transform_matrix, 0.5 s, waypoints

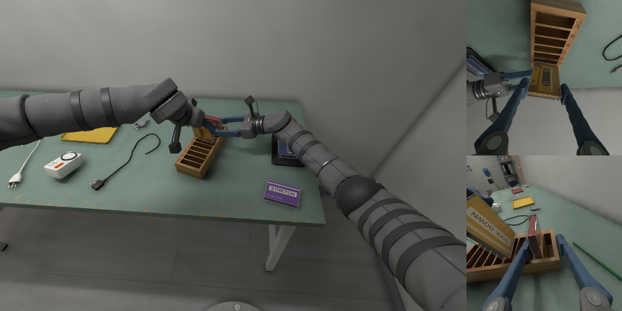R 724 80 62, 32 89 -34, 94 -34 0, 52. L 631 123 151, 60 -15 -79, 33 94 7, 69. Camera 98 2 623, 65 2 -76, 3 -100 0
right matrix: 0.117 0.942 0.315 0.724 0.321 -0.336 0.885 0.080 0.940 -0.002 -0.342 0.062; gripper: 0.052
left matrix: -0.731 0.326 0.600 0.631 0.301 0.943 -0.145 0.123 -0.613 0.074 -0.787 0.151; gripper: 0.069

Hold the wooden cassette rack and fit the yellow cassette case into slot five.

right matrix: 0.117 0.942 0.315 0.724 0.320 -0.336 0.886 0.080 0.940 -0.003 -0.341 0.062; gripper: 0.047
left matrix: -0.731 0.325 0.600 0.629 0.300 0.943 -0.145 0.122 -0.612 0.074 -0.787 0.145; gripper: 0.057
